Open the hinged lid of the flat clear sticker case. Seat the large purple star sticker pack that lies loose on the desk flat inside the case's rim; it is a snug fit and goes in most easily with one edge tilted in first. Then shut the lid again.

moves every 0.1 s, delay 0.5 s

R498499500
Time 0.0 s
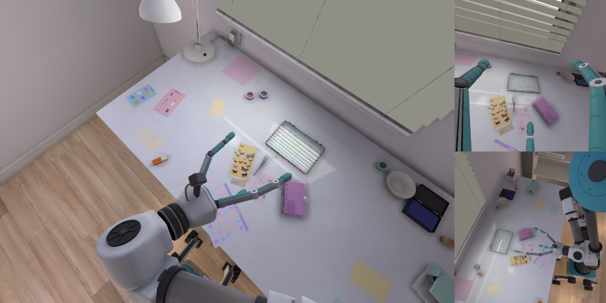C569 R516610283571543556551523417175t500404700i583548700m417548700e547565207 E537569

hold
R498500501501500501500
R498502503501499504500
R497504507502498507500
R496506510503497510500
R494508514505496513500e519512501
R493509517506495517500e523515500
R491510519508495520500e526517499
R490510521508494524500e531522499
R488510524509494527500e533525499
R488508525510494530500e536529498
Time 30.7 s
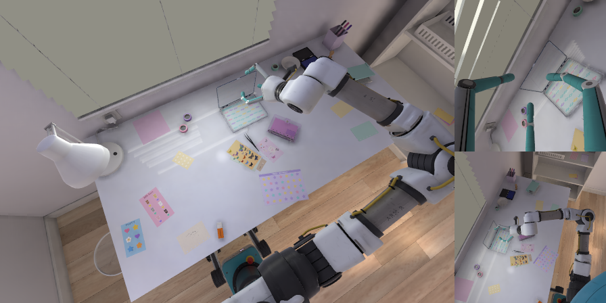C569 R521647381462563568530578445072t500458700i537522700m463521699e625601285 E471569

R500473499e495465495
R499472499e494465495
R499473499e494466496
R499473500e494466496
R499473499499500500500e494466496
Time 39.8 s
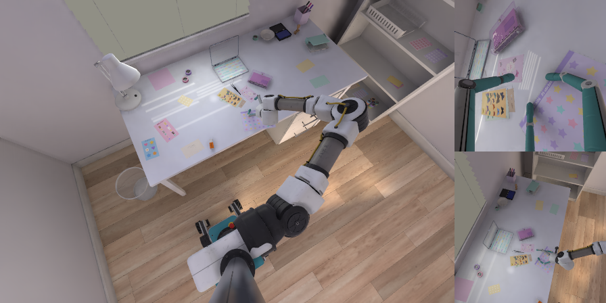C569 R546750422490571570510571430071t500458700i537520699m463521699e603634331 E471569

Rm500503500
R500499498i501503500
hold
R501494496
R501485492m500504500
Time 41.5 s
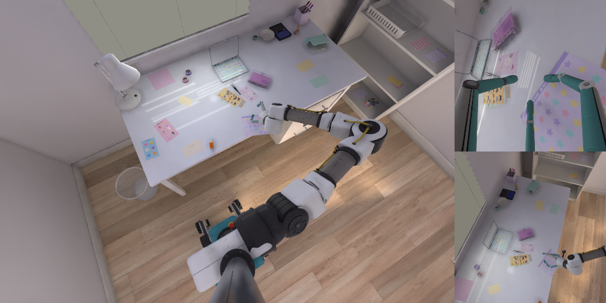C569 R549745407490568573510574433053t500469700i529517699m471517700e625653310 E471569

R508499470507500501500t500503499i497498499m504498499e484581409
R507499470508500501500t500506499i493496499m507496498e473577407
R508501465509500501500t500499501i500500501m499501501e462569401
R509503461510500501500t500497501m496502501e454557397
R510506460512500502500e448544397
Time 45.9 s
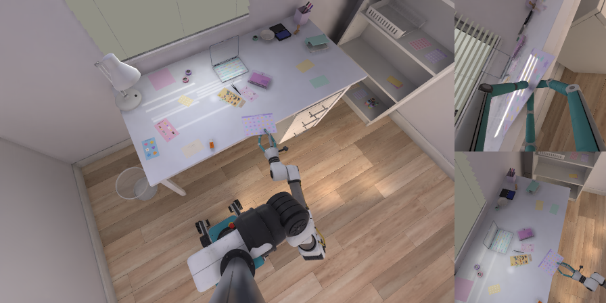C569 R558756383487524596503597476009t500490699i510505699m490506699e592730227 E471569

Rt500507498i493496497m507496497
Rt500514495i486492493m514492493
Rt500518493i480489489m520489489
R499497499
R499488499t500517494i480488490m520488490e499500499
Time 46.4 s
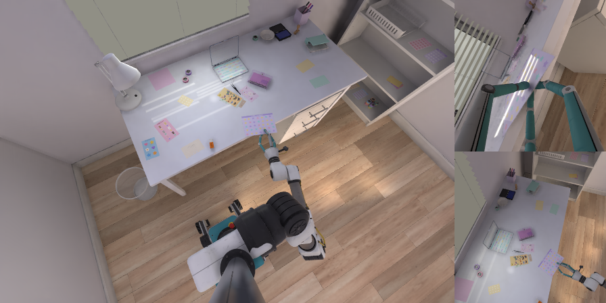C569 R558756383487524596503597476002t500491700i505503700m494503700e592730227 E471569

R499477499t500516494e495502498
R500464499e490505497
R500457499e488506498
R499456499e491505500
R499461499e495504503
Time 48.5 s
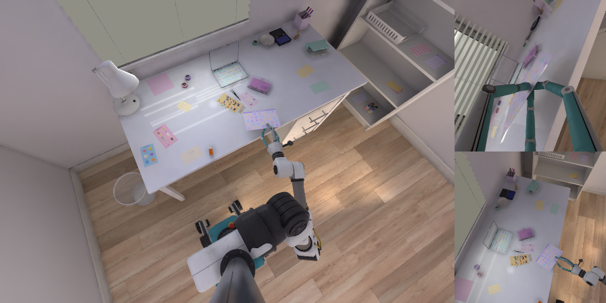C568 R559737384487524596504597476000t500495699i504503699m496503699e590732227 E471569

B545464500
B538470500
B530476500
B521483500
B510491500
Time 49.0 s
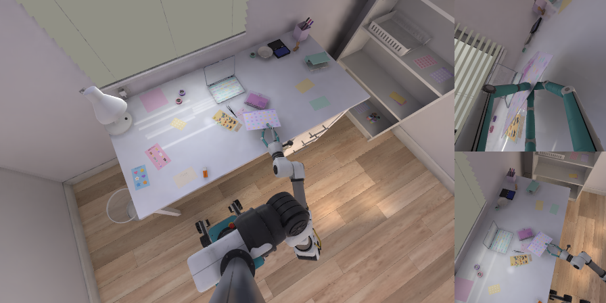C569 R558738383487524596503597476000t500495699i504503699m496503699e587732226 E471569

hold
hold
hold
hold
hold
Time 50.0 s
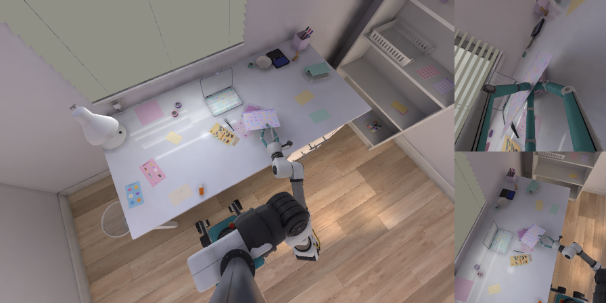C569 R558737383487524596504597476000t500495699i504503699m496503699e587732226 E471569

R476497514500493499500
R467496520499491499500
R465495521499490499500
R466496520499490499500
R467495519499490498500
R467496519499491498500e516498539
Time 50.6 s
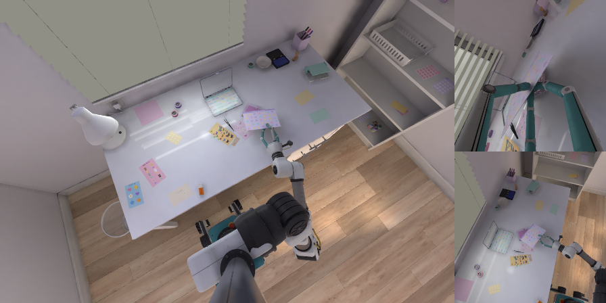C569 R556738384486524596504597476000t500495699i504503699m496503699e588733229 E471569

R467496519499491499500e515497540
R466495519499491499500e514496541
R467496520499490499500e512496541
R468496520499490499500e511495542
R469497522499491499500e509494543
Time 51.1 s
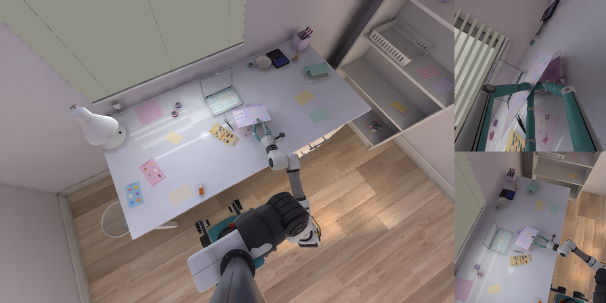C569 R542737392474526593509597476000t500495699i504503699m496503699e592734243 E471569

R470497522499492499500e508493544
R469498525499492499500
R468501535499494498500
R466504545498497498500
R469506548498499498500
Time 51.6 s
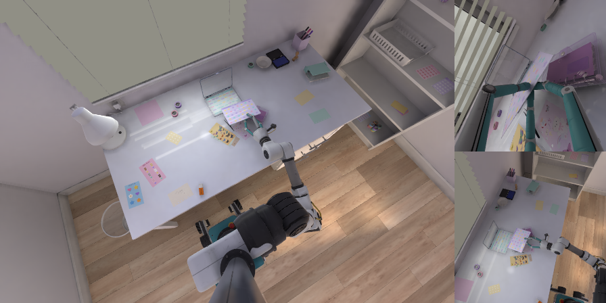C569 R528736400462527588513596476000t500495699i504503699m496503699e596733259 E471569

R474506541498500498500
R484503526
hold
R497499503
hold
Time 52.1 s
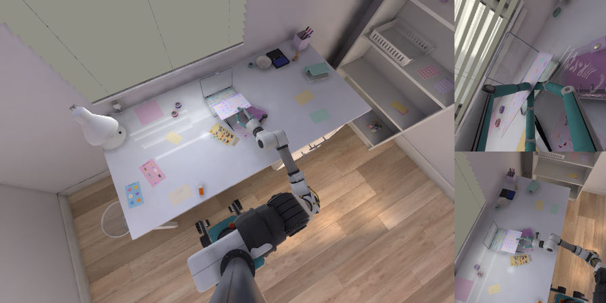C569 R515737413456530585517595475000t500495699i504503699m496503699e591733278 E471569

hold
hold
hold
R500498498
R501498498
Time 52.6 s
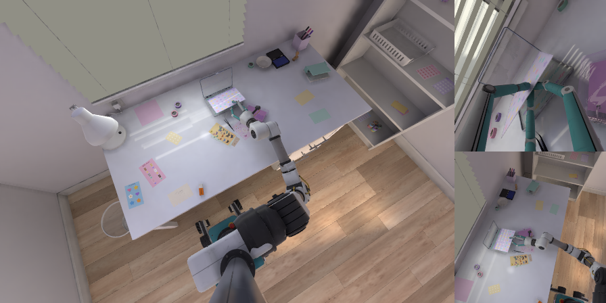C569 R510738422456532584519595474000t500495699i504503699m496503699e587733285 E471569

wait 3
R497506503
R495514508500499500500
R492521512
R491521513
R491518511501500501500
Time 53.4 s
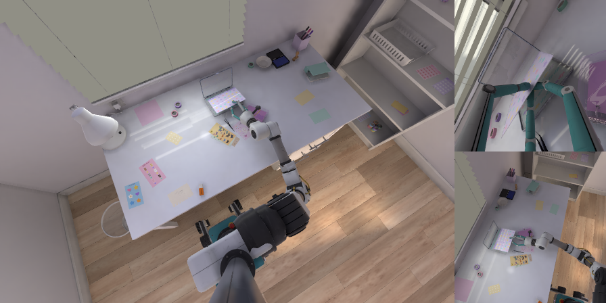C569 R510738422456532584519595474000t500495699i504503699m496503699e587733285 E471569

R491513508502500502500
R493510506502501504500
R494509504502501505500
R497506502501501504500
Ri481489490m519488490
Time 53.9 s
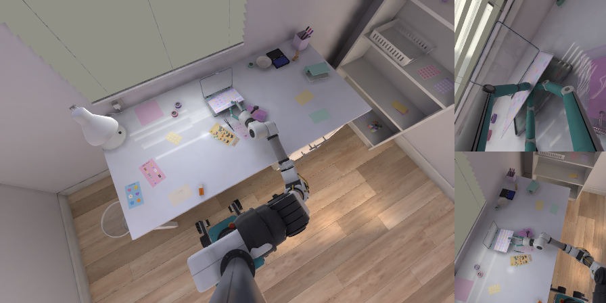C569 R508746426455532584519595474000t500495699i504503699m496503699e585733288 E471569

Rt500510495i488493493m512492493
Rt500498499i501500498m499500498
Rt500490500i510506500m490505500
Rt500489501i512507501m490506501
Rt500490501i513509502
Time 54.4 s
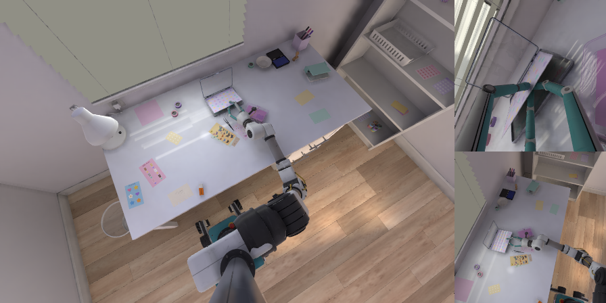C569 R506749429455528585514596476000t500495699i504502699m496503699e583734290 E471569

Rt500497501i510510502
Ri508510501
R501502498500499502500t500502500i507509501
R502502495497499500500i506509501
R503500492494499498500
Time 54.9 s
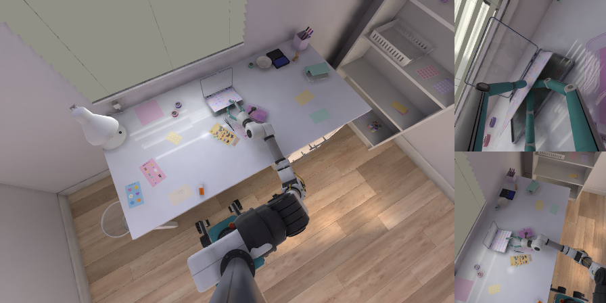C569 R506749429456529585514596475018t500482699i512503699m486508699e583734290 E471569

R504497490491499496500i501506500
R505496489490500495500
R506496489492500496500i499504500
R506497488494500497500i498502500
R505497488496500498500
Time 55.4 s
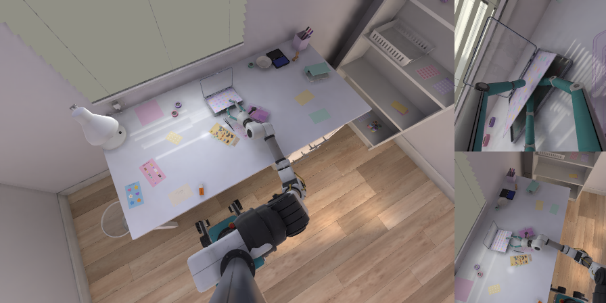C569 R506749428456532584515595472024t500483700i519510700m485508699e583734289 E471569

R505496488496500498500t500496500i501502500m496502500
R504488489494500497500t500490500i508505500m491505500
R501477491491500496500t500486500i515508500m487508500
R492460498487500493500t500484500i517508500m485509500
R484448505484500491500i509503500m490506500
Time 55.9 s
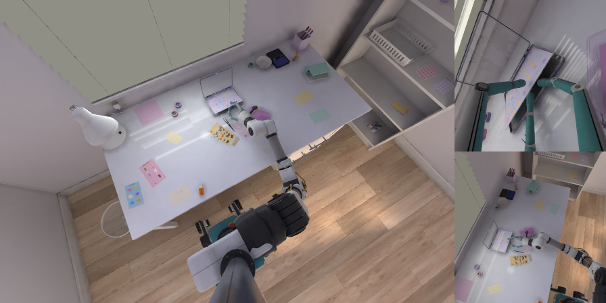C569 R508749424457543580521590463024t500483700i517512699m486508699e584734289 E471569

R480445509484500491500i502500500
R483452509486500492500i499498500
R489468505491500495500
hold
hold
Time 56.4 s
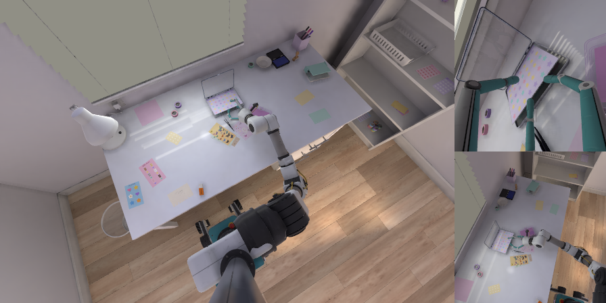C569 R507741421460555573526583451062t500464700i534521699m469518699e583730297 E471569

hold
hold
R495489507498501499500
R490478516496502498500
R483464530493503497500
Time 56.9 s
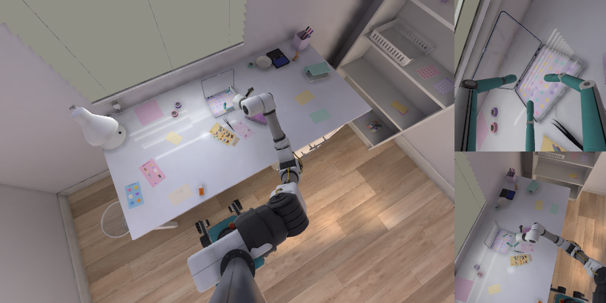C569 R504729423465567566532574441063t500463700i533519699m467519699e578722313 E471569

R477458541491503495500
R473461550491502495500e457445560
R470470556492501495500e460439555
R471484556494501496500e467439546
R475496551495501497500e471445536
R483514535e480467520
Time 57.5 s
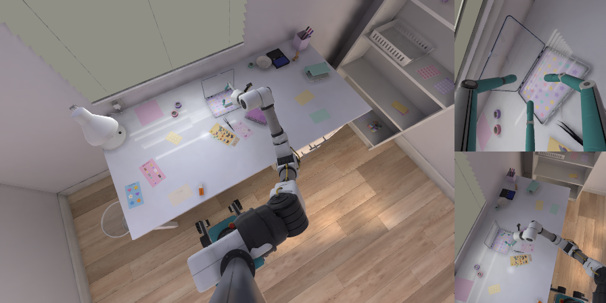C569 R500723429467571563532571437063t500463700i533519699m467519699e570715325 E471569

R493527516498500499500t500503500i497499500m502499500
R505526490501500501500t500505500i496498500m504498500
R514517470505500502500t500505500i496498500
R522508455509500504500t500505500i496497500m504498500
R526507446512500506500t500501500i496497500m504497500e563540458
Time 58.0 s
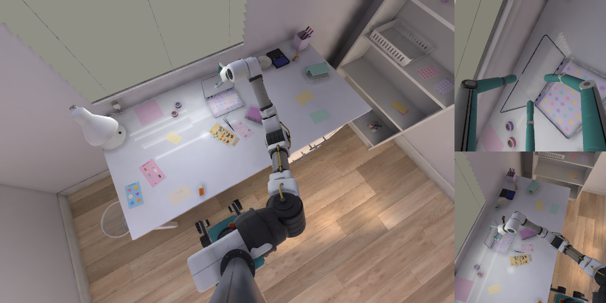C569 R490716450473579555535561429063t500463700i533519699m467519699e556692343 E471569

R526516445512500507500t500503499i496498499m504498499e564540451
R524528447512500506500t500512497i486492496m514492496
R520540455510499505500t500502500i499500500m501499500
R516548462508499504500t500504500i494497500m505497500
R512550472506499503500t500495501i506504502m494504502
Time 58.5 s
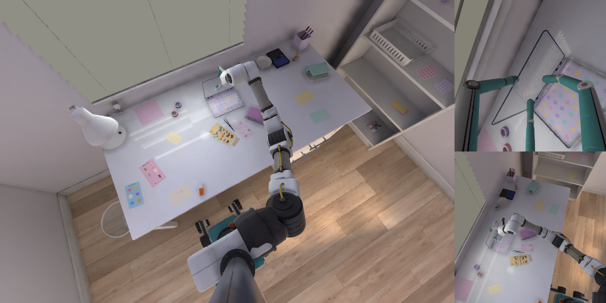C569 R493724445472576559533565432051t500469700i528516700m472516699e569702334 E471569

R509547477t500497501m496502501
R510534477501500500500
R511519473498500499500
R513503471496500498500
R512491474495500497500
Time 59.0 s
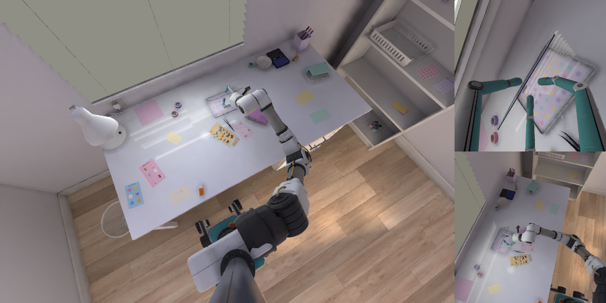C569 R501736427466564569528577443036t500475699i520512699m479512698e589715314 E471569

R508480482493500497500
R504474491492500496500
R501477497493500497500
hold
R499494499
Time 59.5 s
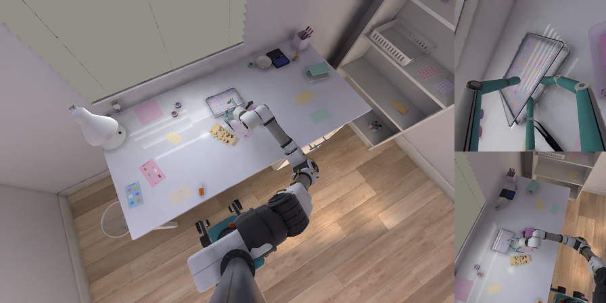C569 R506747417466564569528577442045t500471700i525515699m475514699e596716307 E471569

hold
hold
hold
R495502508
R492506516501499500500
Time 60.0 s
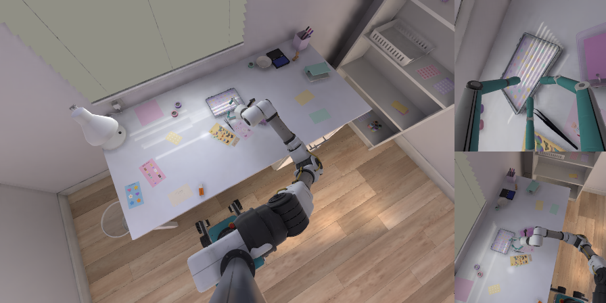C569 R508740414469571563531571436045t500471700i525515699m475514699e596712311 E471569

R490513519
R492518516
R495518509
R498516504
R499514500
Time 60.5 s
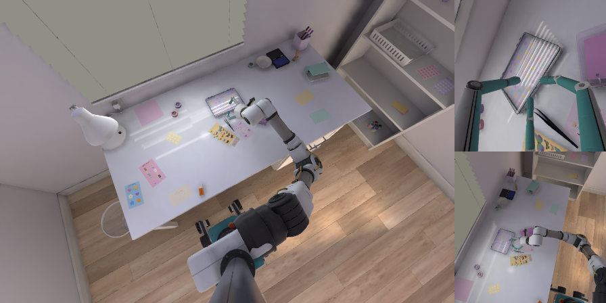C569 R507741415469571563531570436045t500471700i525515699m475514699e594712313 E471569

R499513498
R499511498
Ri501504501m500504501
Ri501505502m499506502
Ri501506502
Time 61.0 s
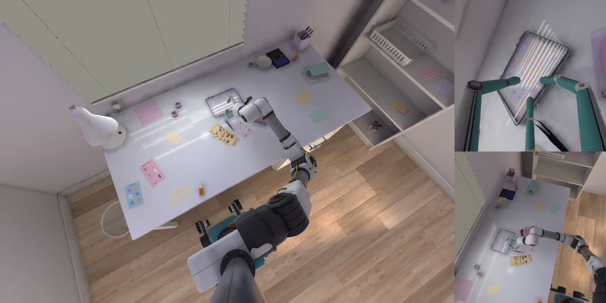C569 R505747421468571563532571437044t500471700i524514699m475513699e591714313 E471569

Ri501507502m498507502
Ri501508502m498508502
R500499498m498509502
R501491497i502509502m498509502
R502481493t500496500i507512501m493512501
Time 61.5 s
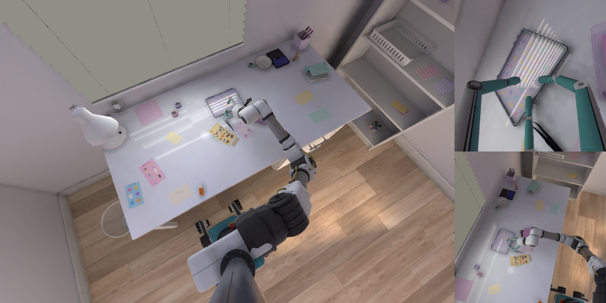C569 R505749421468570564532571437042t500471700i524511699m476510699e591715313 E471569

R505471488t500490499i513514500m487514500e508493500
R509463480t500485500i517511499m483511499
R513458472t500483500i514504499m486505499
R516456465t500483500i513502499m487503499
R518455461i507501500m493501500
R517459463i504501500m496500500
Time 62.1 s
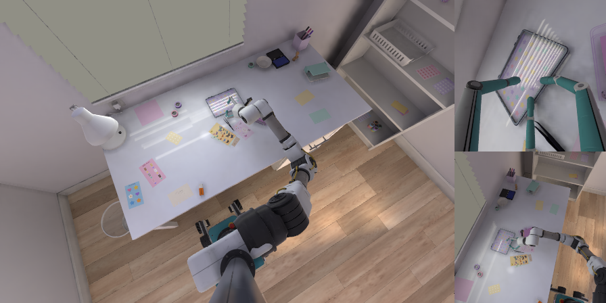C569 R505747419468571563532571437054t500469700i528521700m472520700e592714313 E471569

R515466468
R510476477
R505485486
hold
hold
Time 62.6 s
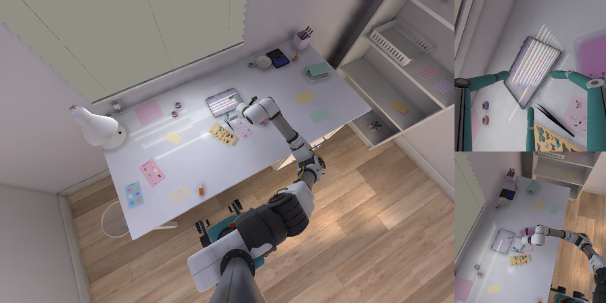C569 R511730408468570564532571437098t500445699i548528699m452529699e602707310 E471569

hold
hold
hold
hold
R500499499
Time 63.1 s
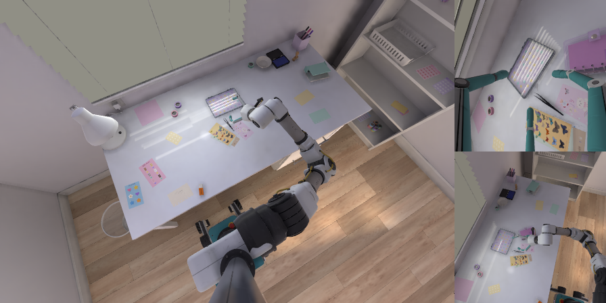C569 R514723401468571563532571437099t500444699i548528699m452528699e606704309 E471569

hold
hold
hold
hold
hold
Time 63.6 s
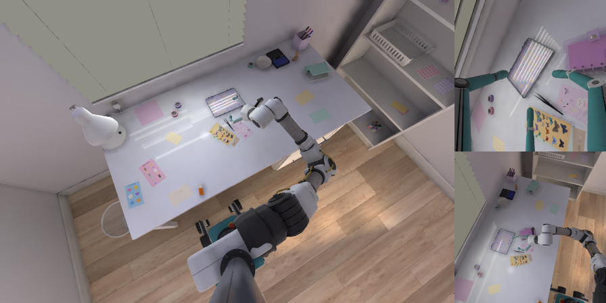C569 R514723401468571563532571437099t500444699i548528699m452528699e606704309 E471569

hold
hold
hold
hold
hold
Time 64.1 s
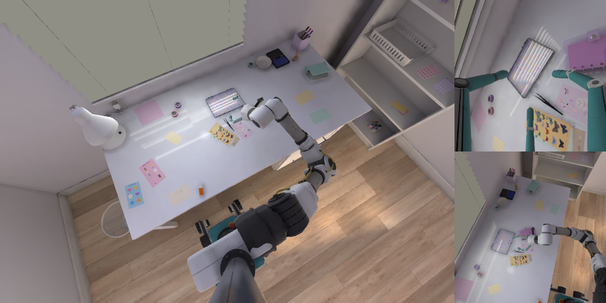C569 R514723401468571563532571437099t500444699i548528699m452528699e607704309 E471569

done
